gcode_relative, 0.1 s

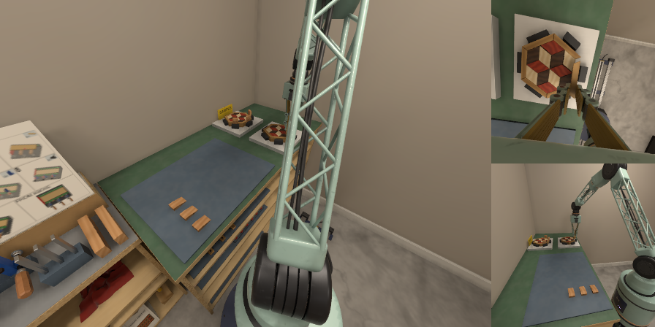R 367 -704 130, 0 2 -100, -100 -4 0, 15. Base. Head -52 41. Camera 32 143 601, 47 -59 -66, -79 -62 0

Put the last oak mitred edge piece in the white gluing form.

G91 G1 X-1.0 Y-2.8 Z-1.0 A0.1 B0.0 C-0.5 S10.2
